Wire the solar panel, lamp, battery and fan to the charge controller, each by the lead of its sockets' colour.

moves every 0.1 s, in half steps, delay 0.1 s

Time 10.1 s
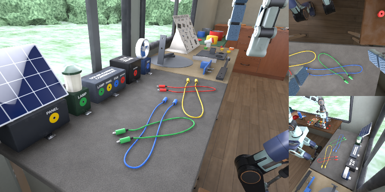C527 R550516341500600499483499401138e627409356

hold
B502501495
B508505482
B517509464
B525512449
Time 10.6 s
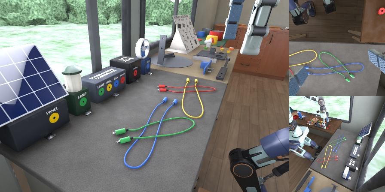C527 R546516345499600499478499402138e624409356

B530514438
B531516433
B530515435
B527514443
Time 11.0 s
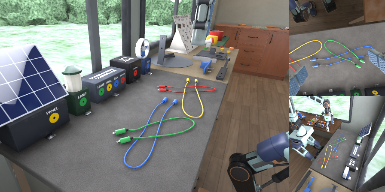C527 R531516363500600499460499409138e610409358

B521510456
B513507471
B505502489
hold
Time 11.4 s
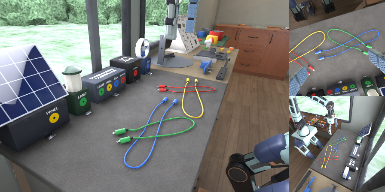C527 R525516372500600499451499413138e603409361

hold
hold
hold
hold
R511508520501508501460
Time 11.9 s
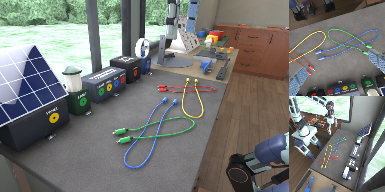C527 R526516372500600499451499413138e604409361

R522518543503518503460
R535530567504528504460
R543538584504534504500
R551542595506540506500
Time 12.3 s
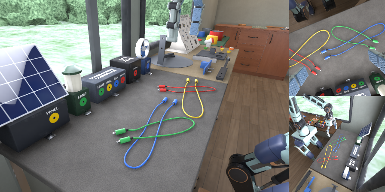C527 R531521383498600502439500421135e606408362

R553544600507542507460
R553544600508542506460
R554546604510542504460
R553544602508542503460
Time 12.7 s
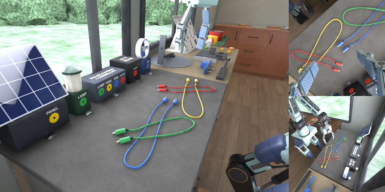C527 R542531405494600507417499444082e606409366

R554544601508542503460
R555546602510542502468
R554546601510542502500
R553548600510542502500
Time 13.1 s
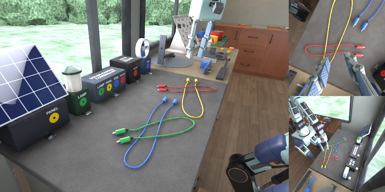C527 R554541427496599514404500473028e600412374

R551554598510542502500
R544558585511540500500
R536560571510534499500
R525554548507526499500
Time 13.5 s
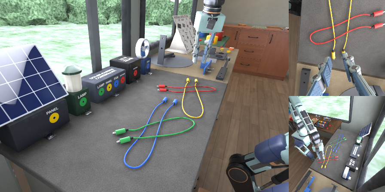C527 R564553446501598521400500503028e590418384

R514542531506518500500
R506522514
hold
R500500500
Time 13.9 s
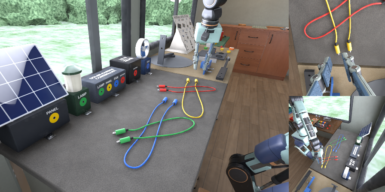C527 R567560453503597524401500514028e586422388

hold
R499502499500500500494
R497516503500502500500
R497534506
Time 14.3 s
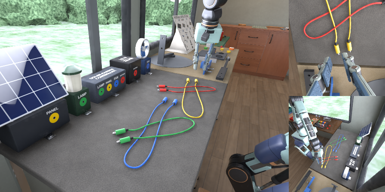C527 R567561453503597524401500514023e585423389

R497546506500504500500
R497548506
R499544504
R500538503
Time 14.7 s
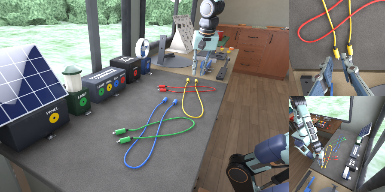C527 R566570454504597524401500517022e579429394

R500530500
R500528500
R500518500
R500506500500502500500
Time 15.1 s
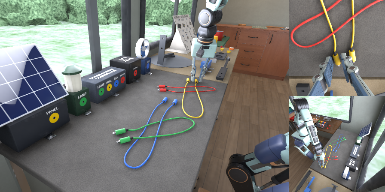C527 R566577454504597524401500517022e576433397

hold
R500498500500500500489
hold
hold
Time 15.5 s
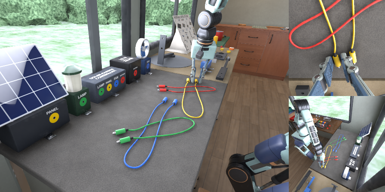C527 R566577454504597524401500517017e576433397

hold
hold
R500500500500500500497
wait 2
R490480493500494500493
R476456484500486500493
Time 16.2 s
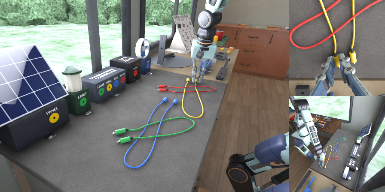C527 R566576454504597524401500515013e577432396

R459436473500476500494
R447432465500470500500
R426444450499464501500
R412464435497460500500
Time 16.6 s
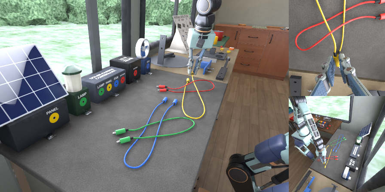C527 R554562445498597524400499494012e582423386

R405484431499460499500
R400496427500462500500
R400502424499462501500
R400502424499460501500
